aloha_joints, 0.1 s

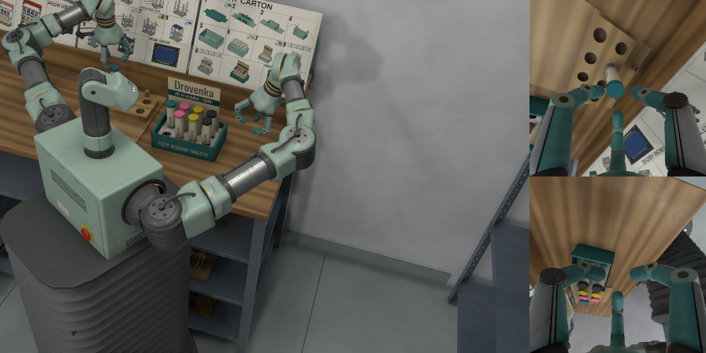R joints 103 16 -87 70 -99 111 7, 535 -6 190, -17 30 -94, -96 -26 9, 37, tips 0 -27 132, 23 13 133, -23 13 133. L joints 111 79 -90 92 -139 130 55, 432 553 178, 14 8 -99, 0 100 8, 44, tips 0 30 146, 26 -15 146, -26 -15 146. Torso joints 315. Base. Camera -488 -899 1232, 58 46 -68, 69 -72 11
[1.939, 1.372, -1.579, 1.613, -2.418, 2.263, 0.967, 0.31, 0.000, 0.030, 0.146, 0.026, -0.015, 0.146, -0.026, -0.015, 0.146, 1.794, 0.275, -1.518, 1.224, -1.722, 1.933, 0.120, 0.26, 0.000, -0.027, 0.132, 0.023, 0.013, 0.133, -0.023, 0.013, 0.133, 0.315, 0.000, 0.000, 0.000]

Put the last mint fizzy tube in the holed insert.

[1.917, 1.382, -1.573, 1.627, -2.404, 2.232, 0.991, 0.31, 0.000, 0.030, 0.146, 0.026, -0.016, 0.146, -0.027, -0.015, 0.146, 1.794, 0.274, -1.518, 1.224, -1.722, 1.933, 0.120, 0.27, 0.000, -0.027, 0.133, 0.023, 0.013, 0.133, -0.024, 0.013, 0.133, 0.315, 0.000, 0.000, 0.000]
